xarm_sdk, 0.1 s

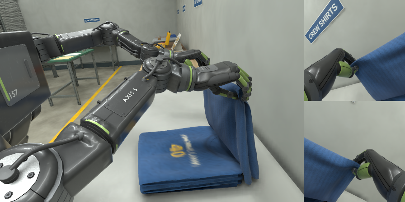R 696 -111 314, 65 7 -75, 76 -6 65, 3, tips 12 43 122, 22 61 126, 3 61 127, -13 52 122, -27 53 109. L 695 122 308, 64 -5 -76, -76 -7 -64, 0, tips 19 -44 122, 20 -62 126, 3 -57 125, -12 -53 121, -27 -54 109. Base. Camera 463 -515 503, 3 91 -41, 99 -7 -8
right.set_servo_cartesian([695.9, -110.7, 314.3, 139.1, -5.1, 90.2])
right.set_gripper_position(25)
right.move_thumb(11.8, 42.9, 121.7)
right.move_index(21.6, 60.7, 126.4)
right.move_middle(3.0, 60.7, 127.3)
right.move_ring(-12.7, 51.8, 121.6)
right.move_little(-27.2, 53.3, 109.4)
left.set_servo_cartesian([694.7, 122.0, 308.4, -140.0, -4.8, -89.0])
left.set_gripper_position(2)
left.move_thumb(18.6, -44.5, 121.7)
left.move_index(19.5, -61.8, 126.2)
left.move_middle(3.5, -57.4, 125.0)
left.move_ring(-12.5, -52.9, 121.2)
left.move_little(-27.2, -54.2, 109.2)
base.move(0.0, 0.0, 0.0)

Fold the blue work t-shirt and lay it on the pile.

right.set_servo_cartesian([679.8, -110.6, 301.5, 139.2, -5.2, 90.2])
right.set_gripper_position(3)
right.move_thumb(19.0, 68.5, 109.2)
right.move_index(19.8, 39.8, 117.8)
right.move_middle(4.7, 47.0, 120.9)
right.move_ring(-12.5, 50.9, 121.2)
right.move_little(-27.1, 53.3, 109.4)
left.set_servo_cartesian([678.3, 121.6, 295.8, -140.1, -4.8, -89.0])
left.set_gripper_position(0)
left.move_thumb(19.2, -68.1, 108.6)
left.move_index(19.7, -39.7, 117.3)
left.move_middle(4.9, -49.2, 121.1)
left.move_ring(-12.5, -52.8, 121.2)
left.move_little(-27.1, -54.2, 109.3)
base.move(-0.1, 0.0, 0.0)
